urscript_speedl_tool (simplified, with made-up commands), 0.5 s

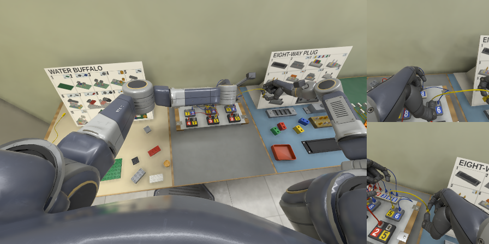R 416 518 452, -46 89 5, -6 -8 99, 0, tips 18 35 107, 19 55 108, 7 45 63, -10 43 56, -22 42 51. L 254 504 461, 60 78 18, 31 -1 -95, 35, tips 15 -12 111, 15 -82 112, 7 -44 74, -10 -40 66, -22 -39 59. Base. Camera 671, 0 87 49, 100 0 0

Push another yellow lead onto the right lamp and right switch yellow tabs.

right: speedl(in_tool([0.131, -0.041, 0.014, 0.00, 0.01, 0.00]), a=5)
right: rq_move(255)
right: set_thumb([0.000, 0.000, 0.000])
right: set_index([0.000, 0.000, 0.000])
right: set_middle([0.000, 0.000, 0.000])
right: set_ring([0.000, 0.000, 0.000])
right: set_little([0.000, 0.000, 0.000])
left: speedl(in_tool([-0.029, -0.019, -0.113, 0.00, 0.00, 0.00]), a=5)
left: rq_move(191)
left: set_thumb([0.001, -0.011, -0.005])
left: set_index([0.001, 0.009, -0.007])
left: set_middle([0.000, 0.000, 0.000])
left: set_ring([0.000, 0.000, 0.000])
left: set_little([0.000, 0.000, 0.000])
set_base([0.000, 0.000, 0.000])
